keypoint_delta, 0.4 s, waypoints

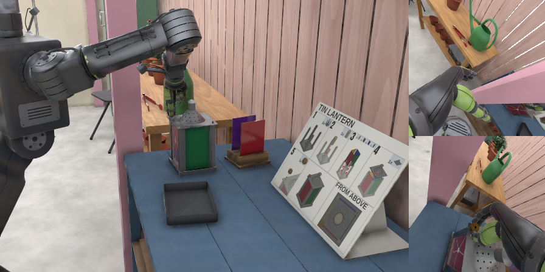R -114 437 1445, 0 100 0, -6 0 100, 18, tips 15 30 124, 23 63 125, 6 63 125, -10 42 56, -21 41 51. L -514 296 1646, 79 46 -41, -25 -37 -90, 96, tips 15 12 123, 21 -106 124, 4 -106 125, -13 -107 122, -28 -104 102. Base. Camera 1427, 0 34 94, 100 0 0

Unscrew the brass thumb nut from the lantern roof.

R499500500512500519492500482t502508498i499497499m500497499r499502499l500501500 L501499499499501501499501501 B500500500
